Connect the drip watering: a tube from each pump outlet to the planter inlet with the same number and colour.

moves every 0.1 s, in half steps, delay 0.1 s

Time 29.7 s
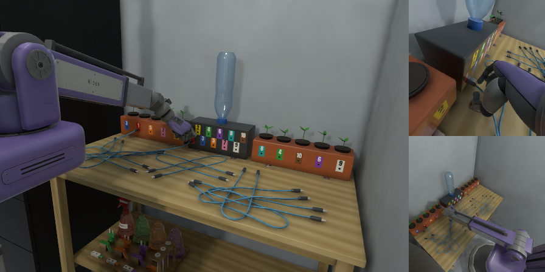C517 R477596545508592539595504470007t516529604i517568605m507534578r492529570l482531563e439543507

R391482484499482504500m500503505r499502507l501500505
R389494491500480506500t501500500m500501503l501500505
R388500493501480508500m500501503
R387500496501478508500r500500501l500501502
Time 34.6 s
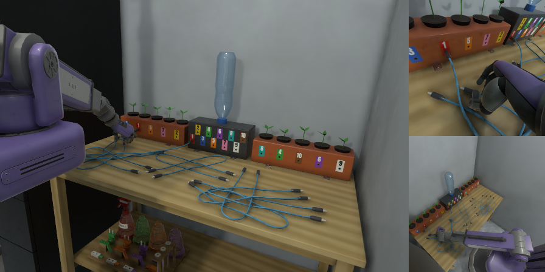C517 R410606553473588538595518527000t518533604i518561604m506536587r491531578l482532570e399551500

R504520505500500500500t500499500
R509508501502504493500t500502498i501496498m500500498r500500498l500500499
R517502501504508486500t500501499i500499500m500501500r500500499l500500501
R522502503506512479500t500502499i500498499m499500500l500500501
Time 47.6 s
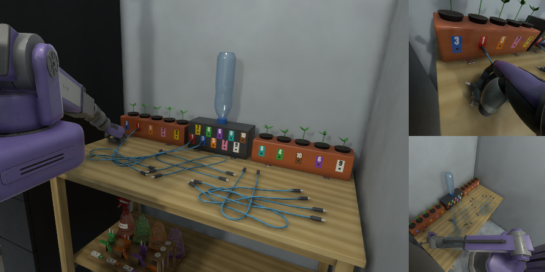C517 R396611567480590539592503539000t517536605i520556602m506534581r492530574l483531565e385556511

R498432501497526509500t503522484i504483487m501499496r500499496l501499496
R492446503496534512500t503518488i503486491m500499496r500499496l500499496
R491466503494538515500m500499496r500499496l500500496
R491482505495538516500t503521485i504483488m500499496r500499496
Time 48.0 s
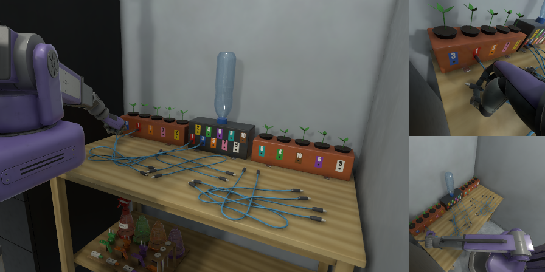C517 R395599568481590540597510522000t517536605i519556603m507533576r492529569l483530560e382545515

R493488504497538516500t504523482i505481485m500499496r500500496
R493490504499538515500t504525480i505480483m500500496r500500496l501500499
R493494504499538515500
R493496504499538515500t504521485i504483488m500500497r500500496l500500498
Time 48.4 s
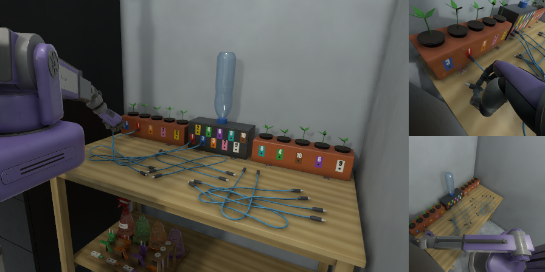C517 R394597569483588543598521496000t517537605i519556603m507532572r492529565l483531557e379542522

R494498506499538517500t503516489i503487491m500500497r500500496
R497504516501538516500t502514491i502489493m500500498
R504514530503538516500r500500499l501500501
R511522539504530511500
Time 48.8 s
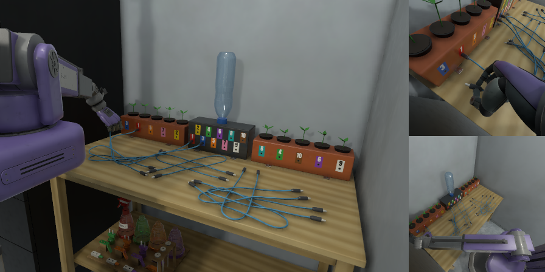C517 R393598572485586548590532471000t516536605i520556603m507532569r492528563l483531555e378542530

R515522539503518508500
R513516527
R508506512
R503500501
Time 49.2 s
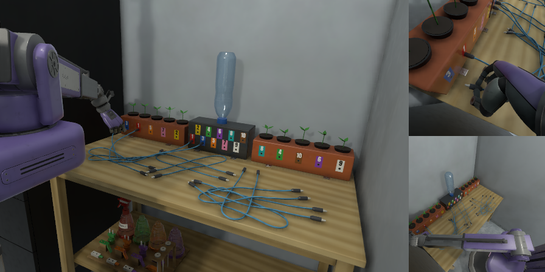C517 R395602579487585551584537461000t516536605i521556603m507532569r492528563l483531555e380545537

hold
hold
Rt504514490m500500501l500500502
hold
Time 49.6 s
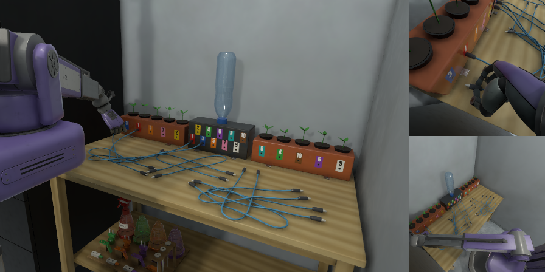C517 R395602579487585551585536461000t516536605i521556603m507532569r492528563l483531556e380545537

R503496503498506501500
R508496512498512501500
R511494520498518501500
R511496520498520501500
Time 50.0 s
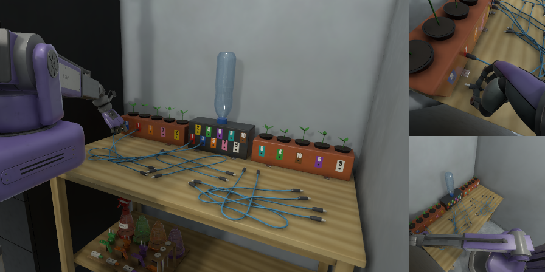C517 R396602582490586551582536455000t517536605i521556603m507532570r492528563l483531556e380544541

R511496520498514501500
R511496521
R511496520
R509498514
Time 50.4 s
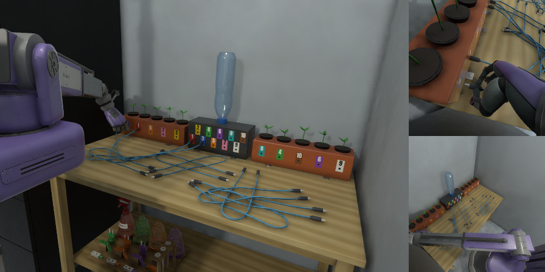C517 R398602586493586550579536450000t517536605i521556603m507532570r492528563l483531556e381544547

R508498510
R507496508
R504496507
Rt505516489i502487491
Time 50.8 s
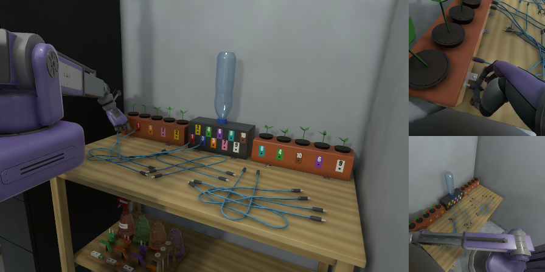C517 R399602588493586550579536450000t516536605i521556603m507532570r492528563l483531556e382544549

Rt505519487i502484489
Rt505521484i503483487
Rt506524482i505481485
Rt506527477i505478481
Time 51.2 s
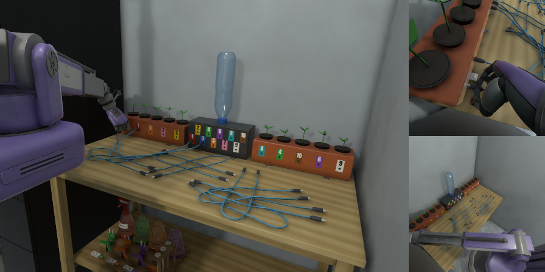C517 R399601588493586551579536450000t516536605i519556603m507532570r492528563l483531556e382544549

R505500503
hold
R508500506
R509500508
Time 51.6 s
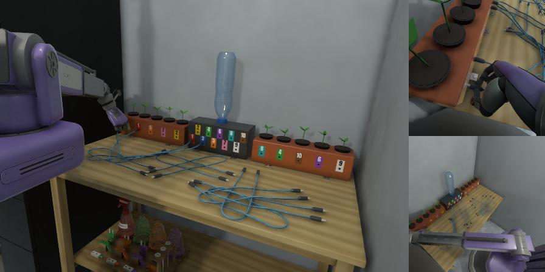C517 R399602588493586551579536450000t516537605i520556603m507532570r492528563l483531556e382544550

R510500509
R508500512
R508498516
R510498522
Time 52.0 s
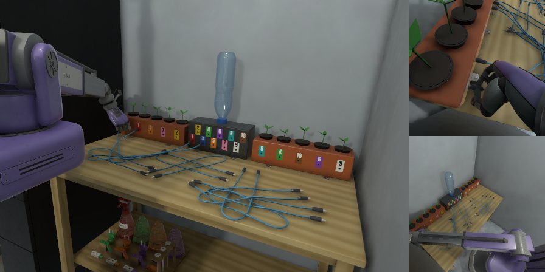C517 R400602589493586551579536450000t514537605i520556603m507532570r492528563l483531556e382545551

R510498524
R510500524
hold
hold
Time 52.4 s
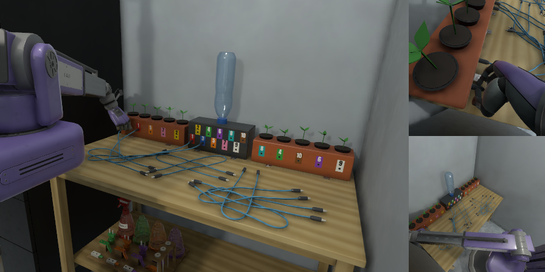C517 R400602591493586551578536449000t513538605i519557603m507532570r492528563l483531556e383545553

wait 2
R504498507t505516489i503486490
R500498500t500502499i500499499r500500499l501500500
R499498498t500499500i500501500r500500501l501500500
Rr499500500l500500501
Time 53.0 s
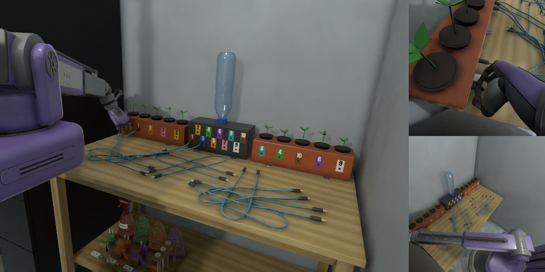C517 R400601591493586551578536450000t513537605i519558603m507532570r493528563l483531556e383544552

R499500498t500499499i500501500r499500500l500500501
R500496494t501499499r500500499
R498482482t500495499i499504501
R501464466500496500500t502491500i499509502m500501508r500500504l500500506
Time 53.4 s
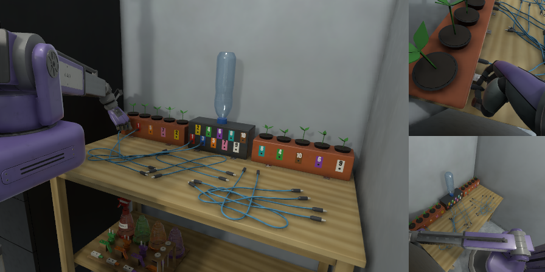C517 R400601590493586551579536450000t513535605i519559603m507532570r492528564l482531557e382543551

R521450442499490498500t504492500i499508502m500501511r499501509l500500505
R545448426499486496500t504496500i499505501m499503513l500501509
R566458421496482495500t503500499m499503509l500501505
R577470423496480495500m499503506r500501503l500501504
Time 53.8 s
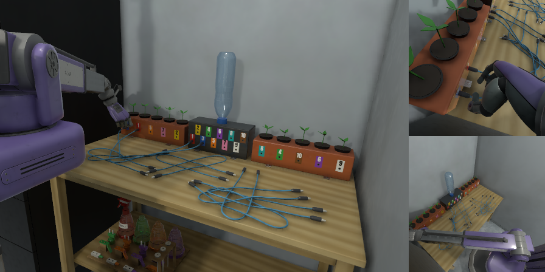C517 R405592578491586550583534455009t517527604i518567605m507534582r492529572l482531564e389535536

R585482427498478494500i500499500r500501503l500501502
R587488426498480494500m500501502r500501503l500501502
R587492426498482494500r500501503l500501502
R586494424498482494500l500501505
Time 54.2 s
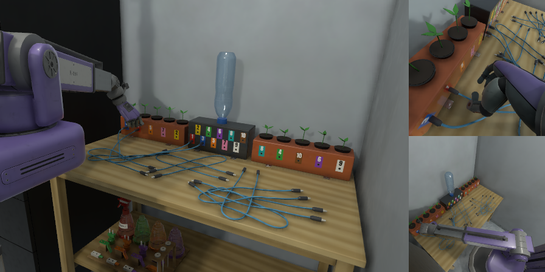C517 R422589564487588546589531467009t518528604i518567605m506536586r492530576l482532566e404533520

R586498424498482494500r500501502
R586500424498484494500l500500503
R587504426498484494500
R589504426498484494500
